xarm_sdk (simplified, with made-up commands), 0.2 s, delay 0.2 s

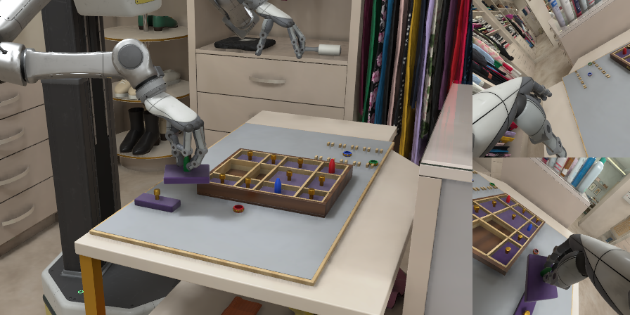R 363 -506 124, -2 1 -100, 97 -24 -2, 10, tips 17 41 135, 27 65 135, 6 69 135, -11 44 71. L 475 105 242, 0 0 -100, -100 0 0, 104, tips 9 10 133, 25 -112 135, 6 -113 135, -11 -113 131. Base. Camera 701 -1606 563, -19 92 -35, 98 20 0
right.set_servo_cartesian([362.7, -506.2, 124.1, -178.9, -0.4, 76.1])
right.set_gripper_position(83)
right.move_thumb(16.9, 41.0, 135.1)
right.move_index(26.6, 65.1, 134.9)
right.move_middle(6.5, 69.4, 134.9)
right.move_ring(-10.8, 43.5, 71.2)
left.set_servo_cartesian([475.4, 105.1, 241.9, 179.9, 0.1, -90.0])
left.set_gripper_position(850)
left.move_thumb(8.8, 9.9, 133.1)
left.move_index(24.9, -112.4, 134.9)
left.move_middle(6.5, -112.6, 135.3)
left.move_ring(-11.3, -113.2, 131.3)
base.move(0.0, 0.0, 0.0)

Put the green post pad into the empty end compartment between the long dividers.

right.set_servo_cartesian([398.4, -422.8, 123.6, -179.0, -3.3, 111.2])
right.set_gripper_position(0)
right.move_thumb(18.6, 52.6, 131.4)
right.move_index(24.3, 56.3, 131.9)
right.move_middle(6.5, 70.3, 135.1)
right.move_ring(-10.8, 43.5, 71.7)
left.set_servo_cartesian([475.4, 105.0, 242.0, 179.9, 0.0, -90.0])
